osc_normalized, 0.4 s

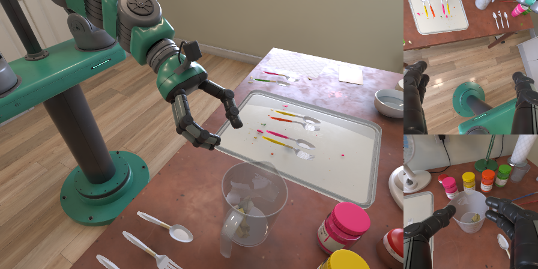R 878 -111 1004, 84 -15 -53, -17 -99 0, 45, tips 0 -32 145, 12 30 146, -12 30 147. L 438 255 1194, 42 -39 -82, -29 -91 28, 126, tips 0 75 145, 12 -74 147, -12 -74 147. Camera 1024 -374 1275, -43 59 -68, 82 57 -2

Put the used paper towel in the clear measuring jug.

done
